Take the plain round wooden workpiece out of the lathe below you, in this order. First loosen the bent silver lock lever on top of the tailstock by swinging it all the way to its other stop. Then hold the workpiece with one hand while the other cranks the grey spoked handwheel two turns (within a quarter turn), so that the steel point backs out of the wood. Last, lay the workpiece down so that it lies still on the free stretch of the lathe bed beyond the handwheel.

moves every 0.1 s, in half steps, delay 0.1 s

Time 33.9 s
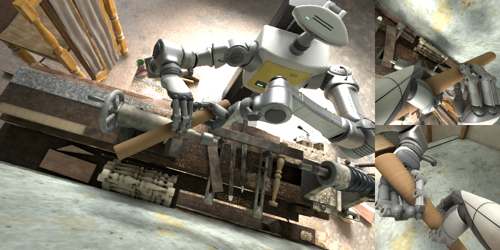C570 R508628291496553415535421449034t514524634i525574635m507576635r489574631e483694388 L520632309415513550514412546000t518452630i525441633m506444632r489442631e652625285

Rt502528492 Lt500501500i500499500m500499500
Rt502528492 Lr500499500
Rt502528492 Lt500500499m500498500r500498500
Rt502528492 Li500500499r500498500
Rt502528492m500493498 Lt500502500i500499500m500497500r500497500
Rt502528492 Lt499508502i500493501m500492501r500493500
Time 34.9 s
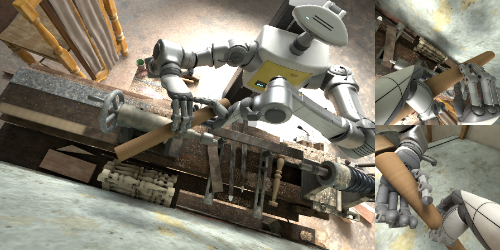C570 R508628291496553415535421449034t514524634i525573635m507575635r489574632e483695388 L520632309415513550514413547033t515473634i525422635m506427635r489428631e652625285

Rt502528492r500495498 Lt498511500i500490500m500488500r500487500
Rt502528492 Lt498510500i500490500m500489500r500489500
Rt502528492 Li500494500
Rt502529491r500496499 Li500498500
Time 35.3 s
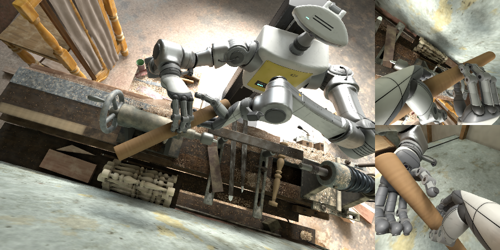C570 R507628291496553415535421449034t514524634i525573635m507575635r489574631e483695388 L520632309415513550514413547062t512488634i525409636m507411635r489411631e653625285

Rt502529491
Rt502528492 Li500501500
Rt502528492 L504498502
Rt502528492 L521498505
Rt502528491 L542496510
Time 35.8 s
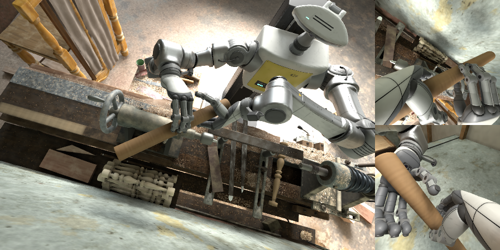C570 R507628291496553415535421449034t514524634i525573635m507575635r489574631e483695388 L520632309415513550514413547065t512490634i525409636m507409635r489409631e653625285

R489492494500502500500t502528491 L569494512
R468486486503504500500t502528492 L590496514
R438484484506508500500t502528492 L603498513e586496477
R414484490508512500500t502528492 L606498511e593494482
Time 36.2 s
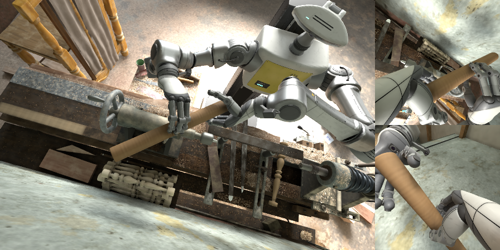C570 R502627288494555416534422447034t514524634i525573635m507575635r489574631e482691388 L535632311414513550514413547065t512490634i525409636m507409635r489409631e669624280

R401486505510516499500t502528492 L604498509e599476495
R400492522513518499500t502528492 L602498509e604460509
R403498536516520499500t502528492 L589496510499502499500e589466513
R408500545516520499500t502528492 L569496507e563488506
